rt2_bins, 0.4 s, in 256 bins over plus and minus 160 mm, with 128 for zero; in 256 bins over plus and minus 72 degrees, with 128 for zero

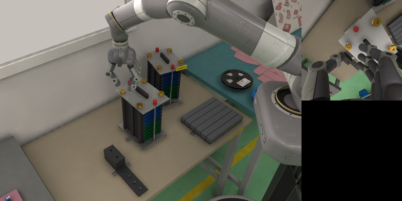R 646 -250 1073, -3 0 -100, -100 -5 3, 34, tips 0 -30 176, 30 27 178, 0 28 178, -30 27 178. Base. Camera 419 706 1826, 9 -75 -66, -99 -13 1

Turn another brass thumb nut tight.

0 117 137 135 128 128 216 198 128 128 128 128 128 128 128 128 128 128 128 128 128 128 128
